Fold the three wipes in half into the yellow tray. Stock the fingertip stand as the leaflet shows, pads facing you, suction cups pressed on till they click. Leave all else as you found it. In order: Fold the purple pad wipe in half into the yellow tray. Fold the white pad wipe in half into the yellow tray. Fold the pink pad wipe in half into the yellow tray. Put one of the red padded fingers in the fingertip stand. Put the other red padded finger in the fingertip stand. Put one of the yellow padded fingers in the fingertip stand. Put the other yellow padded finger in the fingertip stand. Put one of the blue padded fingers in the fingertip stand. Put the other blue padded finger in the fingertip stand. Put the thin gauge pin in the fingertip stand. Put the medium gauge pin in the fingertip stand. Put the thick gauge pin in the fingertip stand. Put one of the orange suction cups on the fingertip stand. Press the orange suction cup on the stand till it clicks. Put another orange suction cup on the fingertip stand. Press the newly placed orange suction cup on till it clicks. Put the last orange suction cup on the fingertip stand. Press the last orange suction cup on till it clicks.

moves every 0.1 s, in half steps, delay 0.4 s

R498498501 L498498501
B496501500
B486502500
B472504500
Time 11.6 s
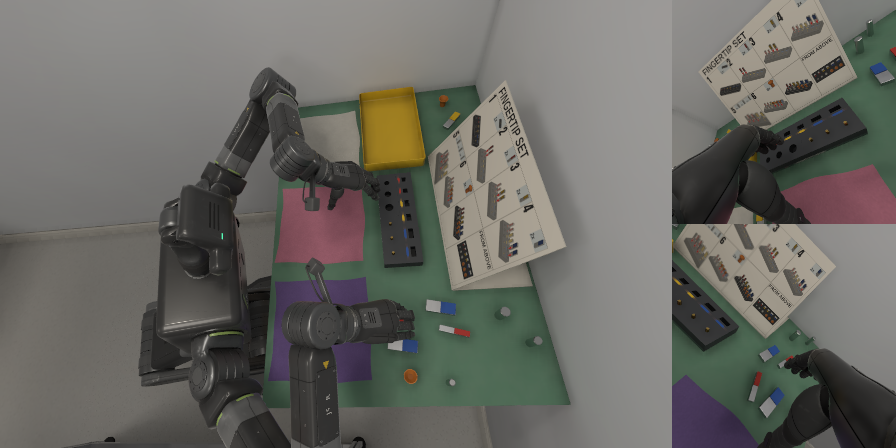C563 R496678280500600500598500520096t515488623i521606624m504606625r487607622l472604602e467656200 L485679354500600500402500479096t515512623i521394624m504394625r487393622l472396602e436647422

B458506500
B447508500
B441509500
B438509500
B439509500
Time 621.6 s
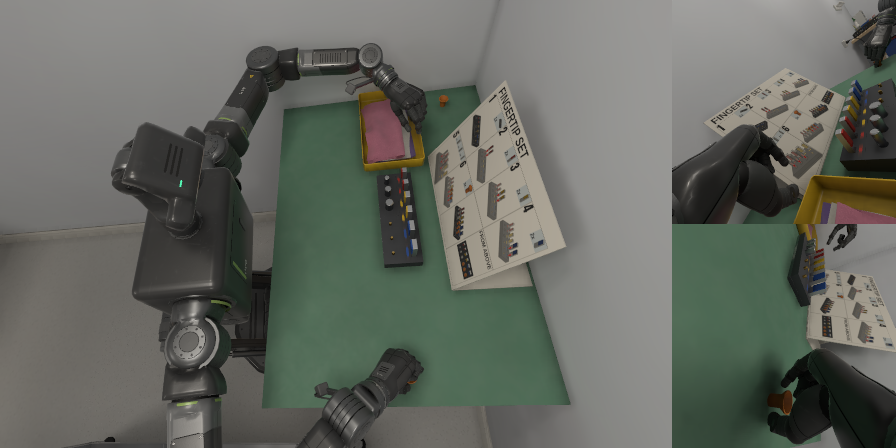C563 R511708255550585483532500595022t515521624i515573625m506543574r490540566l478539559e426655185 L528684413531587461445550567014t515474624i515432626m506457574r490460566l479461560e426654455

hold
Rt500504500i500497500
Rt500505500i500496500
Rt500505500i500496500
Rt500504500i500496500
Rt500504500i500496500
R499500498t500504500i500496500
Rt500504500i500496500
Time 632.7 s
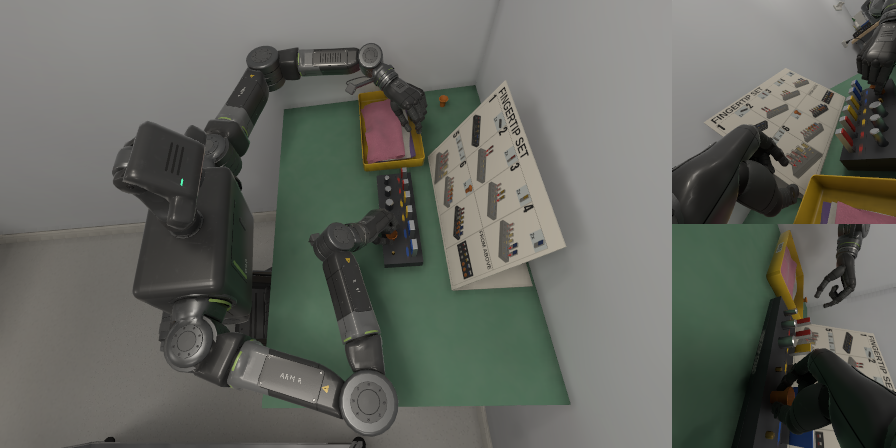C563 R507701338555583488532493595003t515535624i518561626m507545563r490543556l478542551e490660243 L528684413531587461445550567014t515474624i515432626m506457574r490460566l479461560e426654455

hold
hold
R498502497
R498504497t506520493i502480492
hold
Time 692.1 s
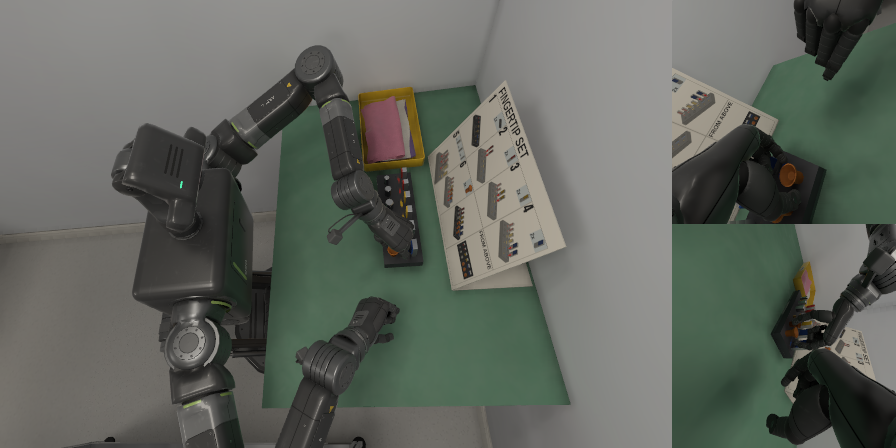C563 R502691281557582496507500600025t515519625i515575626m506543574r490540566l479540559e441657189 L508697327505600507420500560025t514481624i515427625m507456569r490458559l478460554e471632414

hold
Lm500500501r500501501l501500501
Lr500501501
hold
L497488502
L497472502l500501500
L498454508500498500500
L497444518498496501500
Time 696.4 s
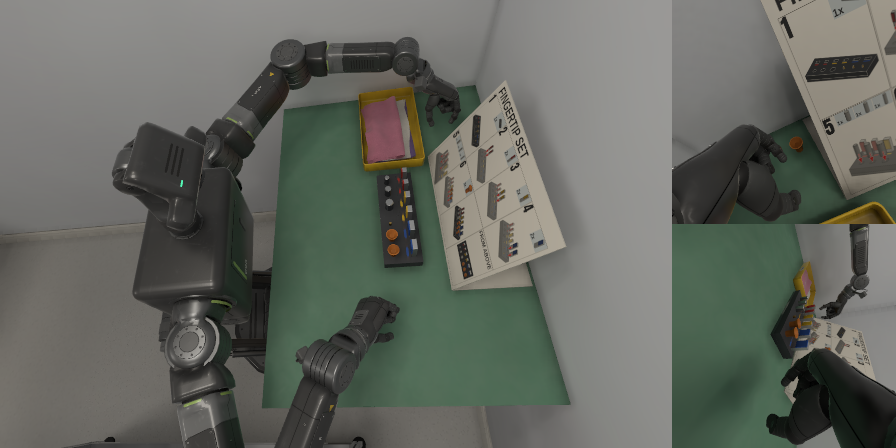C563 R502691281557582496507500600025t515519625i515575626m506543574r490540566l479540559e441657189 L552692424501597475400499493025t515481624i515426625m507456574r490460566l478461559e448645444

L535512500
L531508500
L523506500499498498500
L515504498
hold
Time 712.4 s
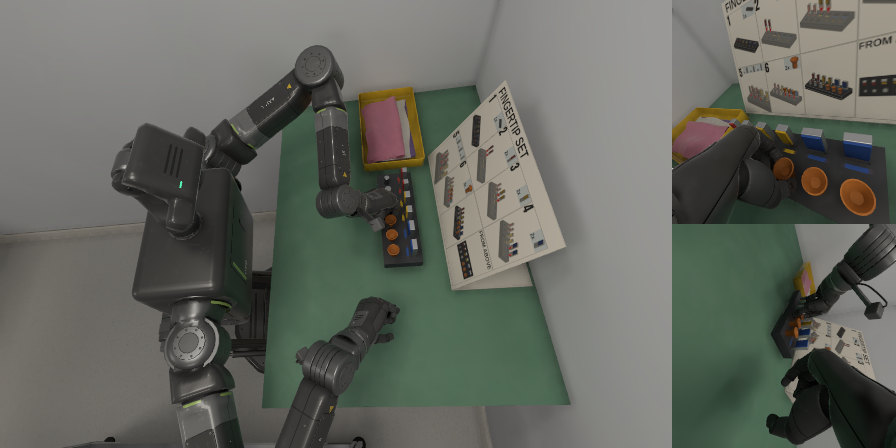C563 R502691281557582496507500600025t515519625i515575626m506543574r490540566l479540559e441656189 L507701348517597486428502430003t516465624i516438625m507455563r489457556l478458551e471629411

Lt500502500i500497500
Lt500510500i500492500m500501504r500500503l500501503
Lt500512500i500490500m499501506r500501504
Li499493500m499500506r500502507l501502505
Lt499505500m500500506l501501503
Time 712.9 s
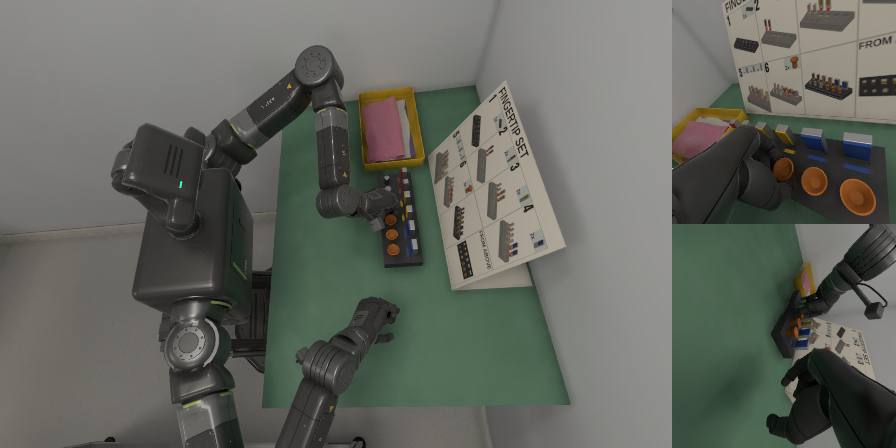C563 R502691281557582496507500600025t515519625i515575626m506543574r490540566l479540559e441656189 L507701348517597486428502430008t516468625i516435625m507455563r489457556l478458551e471629411

Lm500501505r500499503l500500503
Lm500501504r500500502l500500502
hold
Ll501500501
Lr500500501l501500501
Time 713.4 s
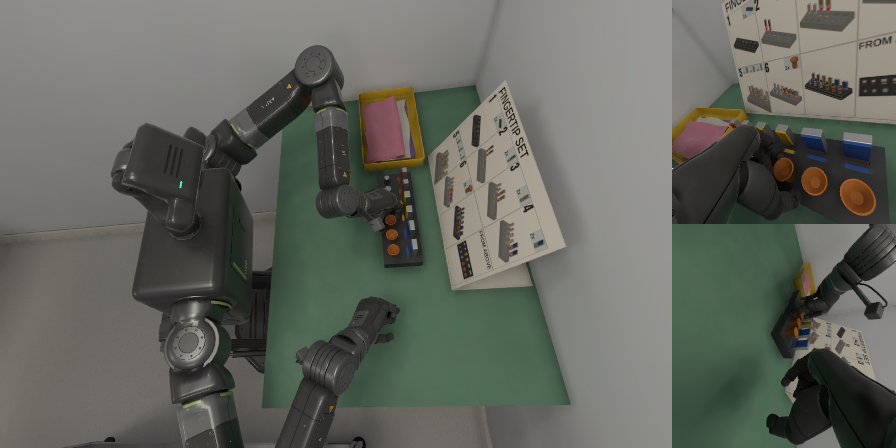C563 R502691281557582496507500600025t515519625i515575626m506543574r490540566l479540559e441656189 L507701348517597486428502430024t515480625i515426625m506456571r490459563l478460556e471629411

hold
L497496502
Ll500501501
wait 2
L498490504
L497482507
L497474507
L496472505501500502500
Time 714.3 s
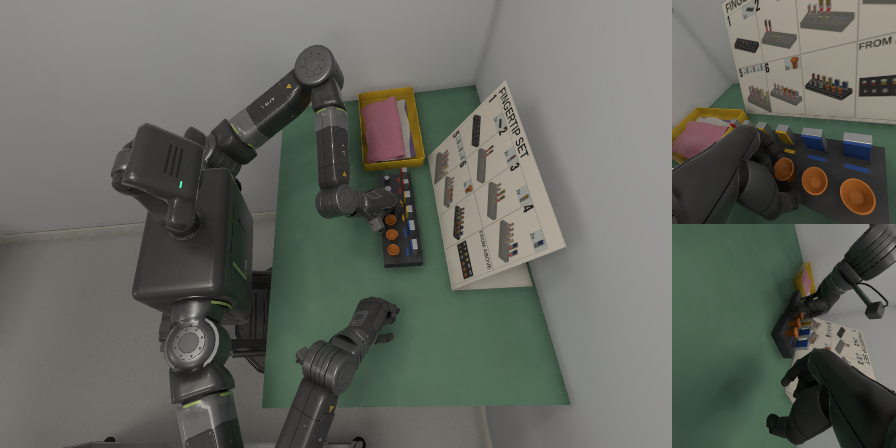C563 R502691281557582496507500600025t515519625i515575626m506543574r490540566l479540559e441656189 L507700348517597486428502430024t515481625i515425625m506457574r490459566l478461559e471629411

L496470500505500504500
L495470496507500508500
L491476489508500509500
L487486487506500510500
L485494483505500509500
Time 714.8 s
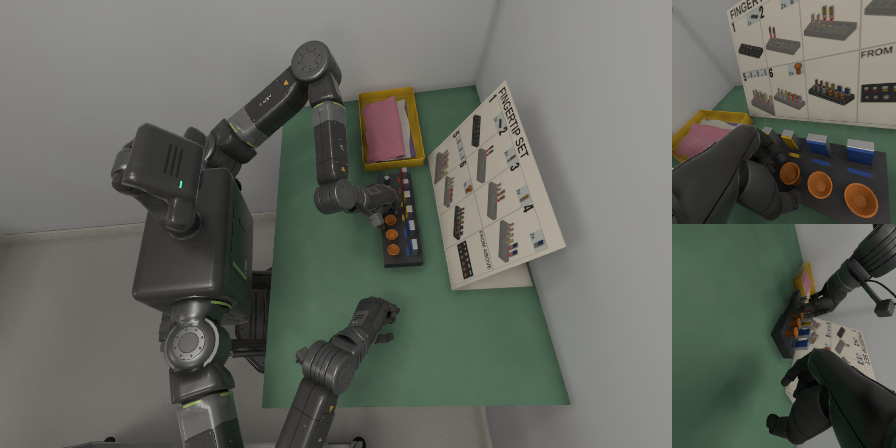C563 R502691281557582496507500600025t515519625i515575626m506543574r490540566l479540559e441656189 L507696349516598486428502430024t515481625i515425625m506457574r490459566l478461559e470627412

L486496485504500507500e505486476
L488498488505500504500e505488476
L489498490504500502500
L490500492502500503500
L491500493
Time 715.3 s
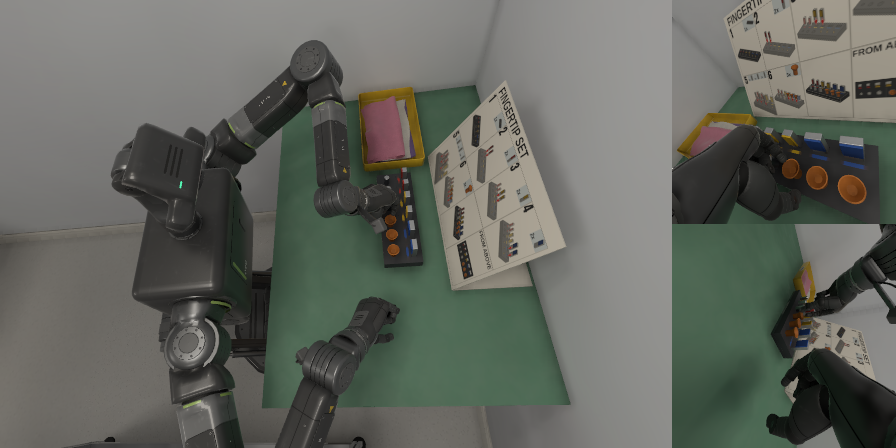C563 R502691281557582496507500600025t515519625i515575626m506543574r490540566l479540559e441656189 L504692346509599492428501430024t515481625i515425625m506457574r490459566l478461559e471624408

hold
hold
hold
L496498500
L495500499
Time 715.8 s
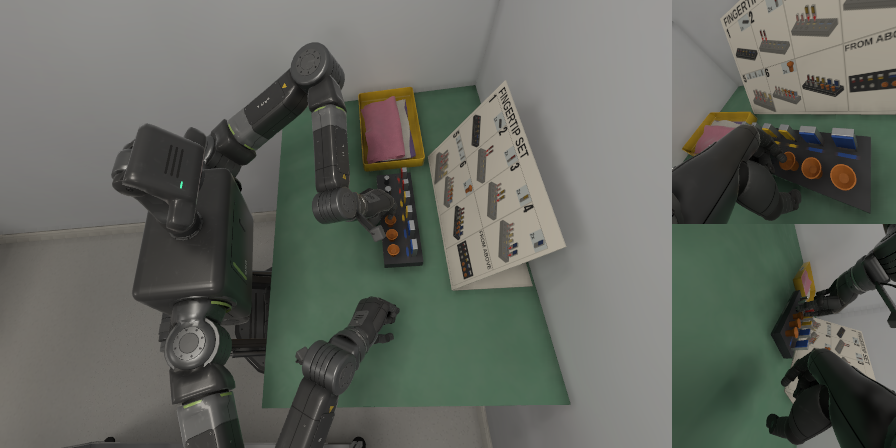C563 R502691281557582496507500600025t515519625i515575626m506543574r490540566l479540559e441657189 L502693344506600494428500430024t515481625i515425625m506457574r490459566l478461559e472623404

L495502499
L496502500
L498502501
L498502501
L498504501
hold
L497502502
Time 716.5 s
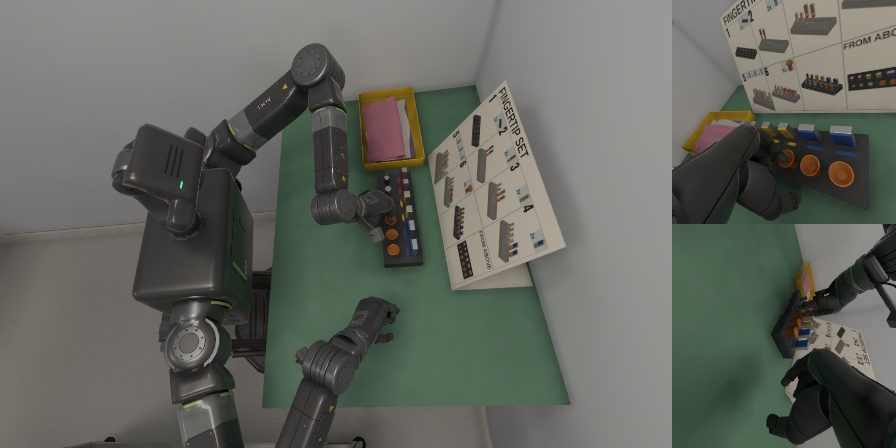C563 R502691281557582496507500600025t515519625i515575626m506543574r490540566l479540559e441657189 L502693343506600494428500430024t515481625i515425625m506457574r490459566l478461559e472623403

L497504502
hold
L499506503
hold
L498508501
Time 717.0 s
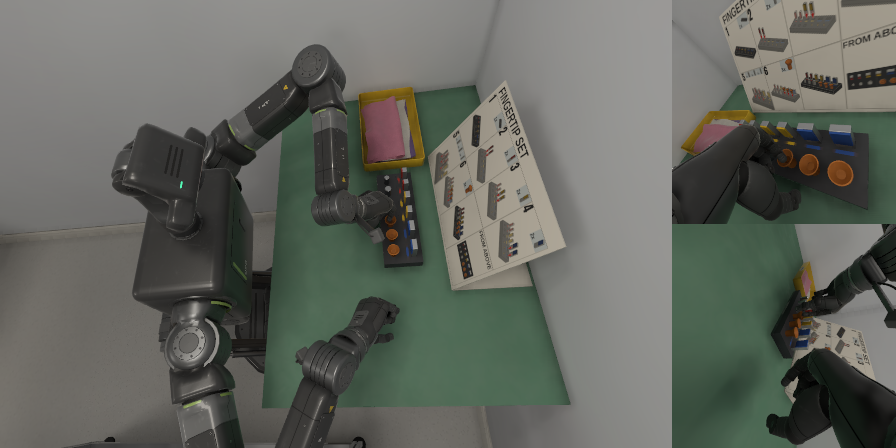C563 R502691281557582496507500600025t515519625i515575626m506543574r490540566l479540559e441657189 L502694343507600494428500430025t515481625i515425625m506457574r490459566l478461559e472623403

L497510502
L497512502i500500501
hold
L498514501
hold
L498516501i500498501
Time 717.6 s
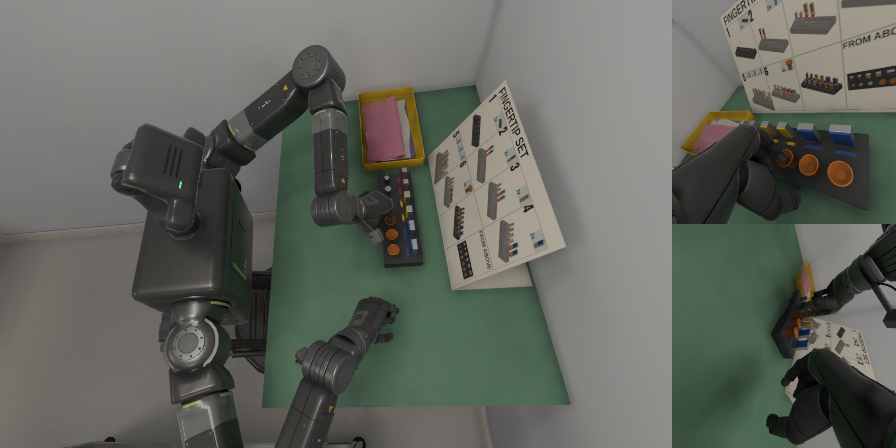C563 R502691281557582496507500600025t515519625i515575626m506543574r490540566l479540559e441657189 L502694343508600494428501430024t515481625i515426625m506457574r490459566l478461559e473623403

L498518501
hold
L498520501499500505500i500497501
L498522501i500497500
L498524501
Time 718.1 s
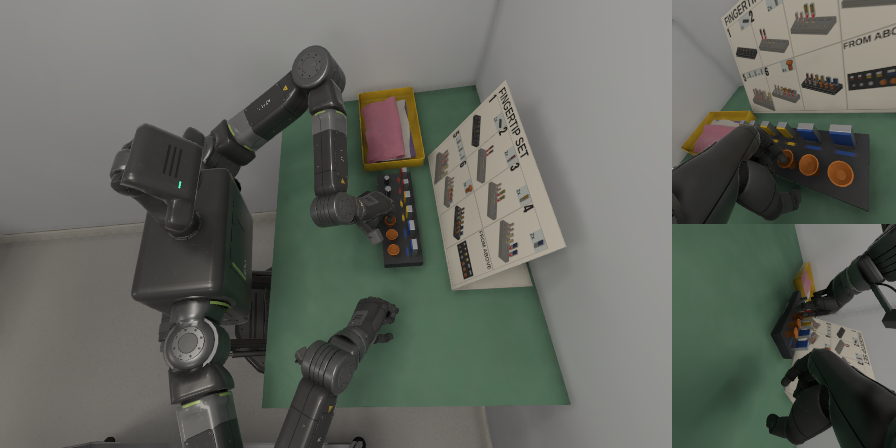C563 R501691281557582496507500600025t515519625i515575626m506543574r490540566l479540559e441657189 L502694343508599494428502430024t515481625i515427625m506457574r490459566l478461559e473624403

hold
L498524501i500497501
L498526501
L501500502500500500500
L499500503498500504500i500496502
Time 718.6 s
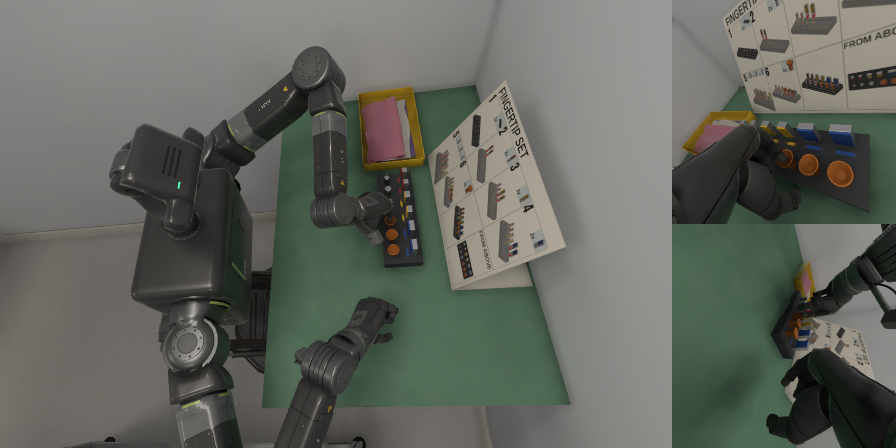C563 R501691281557582496507500600025t515519625i515575626m506543574r490540566l479540559e441657189 L502695343509599495429503430024t515481625i515427625m506457574r490459566l478461559e473624402

hold
L499502503i500499501
Li500499500
hold
Lt500499500i500501500
L497500502498502504500t500501500i500498500
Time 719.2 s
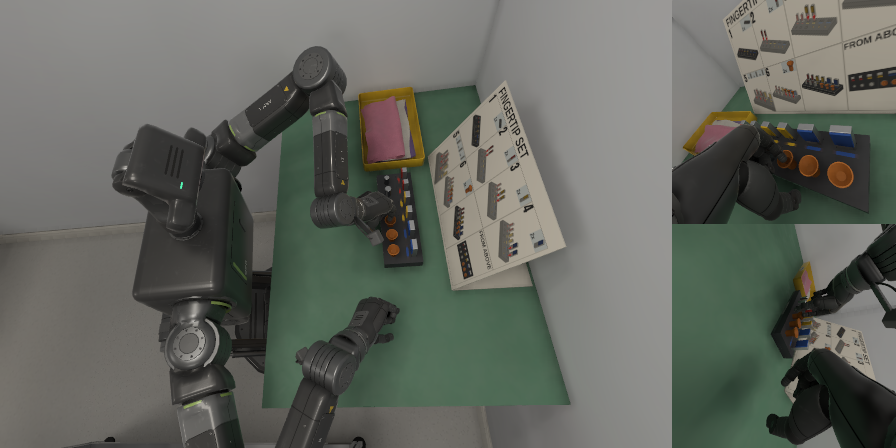C563 R502691281557582496507500600025t515519625i515575626m506543574r490540566l479540559e441657189 L502694343509599495429503430025t515481625i515425626m506457574r490459566l478461559e473624402

L498494504
L501490506499500503500
L509488511499498503500i500500499
L511492514i500502500
L515496517499496503500
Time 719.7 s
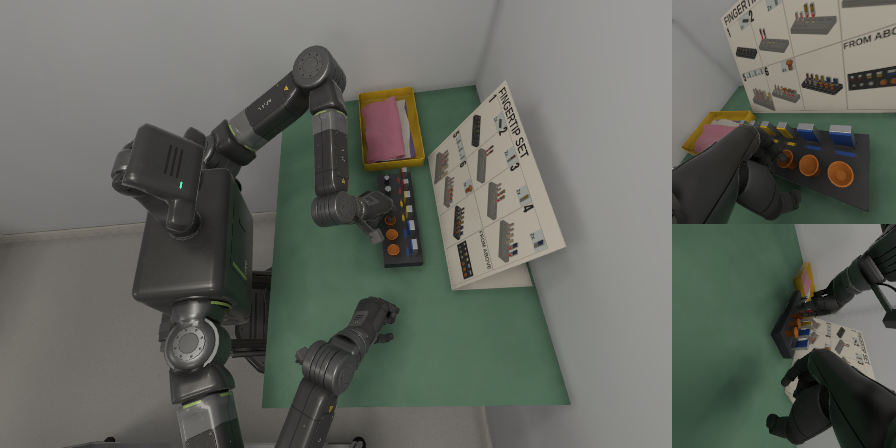C563 R502691281557582496507500600025t515519625i515575626m506543574r490540566l479540559e441657189 L502694343507600494428501430025t515481625i515424626m506457574r490459566l478461559e473624403

L516500519i500501500
L516500519499496503500
L512504516
L507508512
L504510507
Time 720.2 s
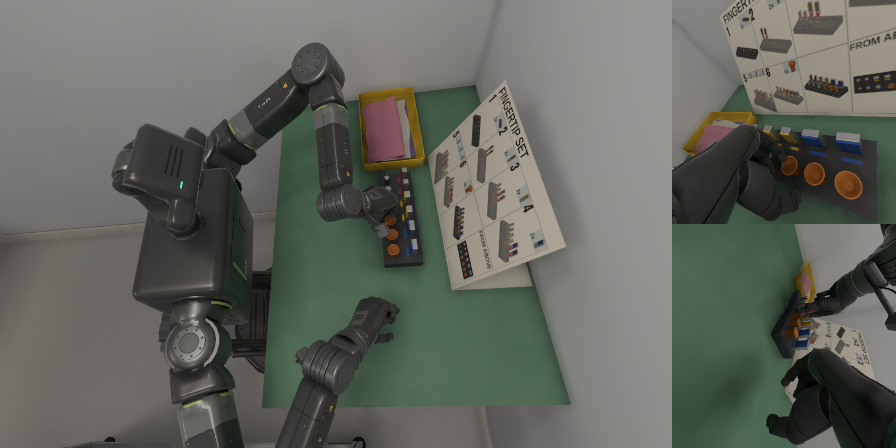C563 R502691281557582496507500600025t515519625i515575626m506543574r490540566l479540559e441657189 L505693346505600494429499429026t515481625i515424626m506457574r490459566l478461559e472624405

L502512503
L499510503
L497510502
L497508502
L498508501
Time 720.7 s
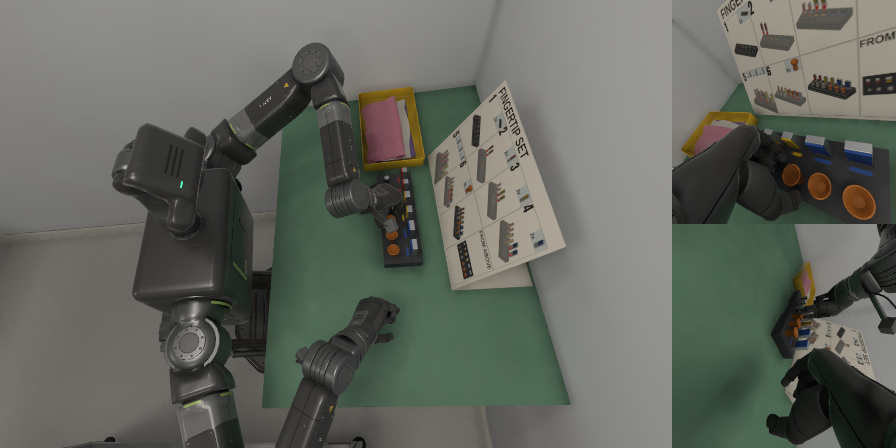C563 R502691281557582496507500600025t515519625i515575626m506543574r490540566l479540559e441657189 L507694348504600494430498428026t515482625i515425625m506457574r490459566l478461559e471625408

L498504501
hold
hold
Lt500496500i499503500
L498496501t500495500i499505500
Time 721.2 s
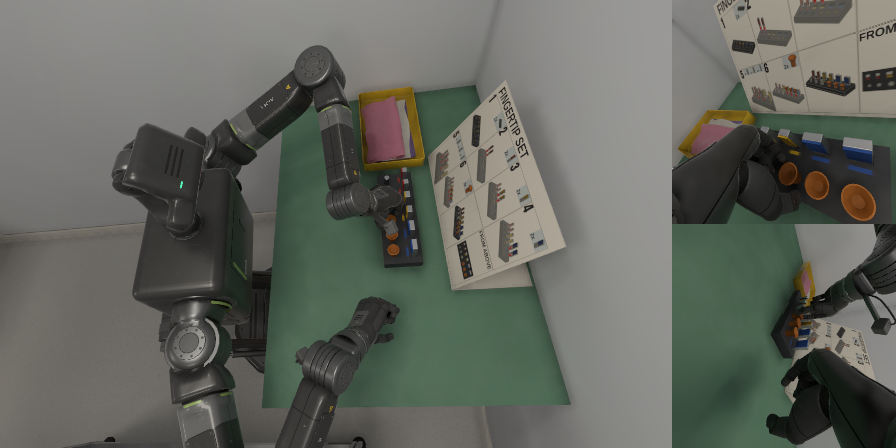C563 R502691281557582496507500600025t515519625i515575626m506543574r490540566l479540559e441657189 L507697348504600494430498428026t515482625i515425625m506457574r490459566l478461559e472627408

Lt500494500i500505500
Lt500495500i500506500
Lt500495500i500506500
Lt500495500i500506500
Lt500495500i500501500
L497498502t500497499i500505499
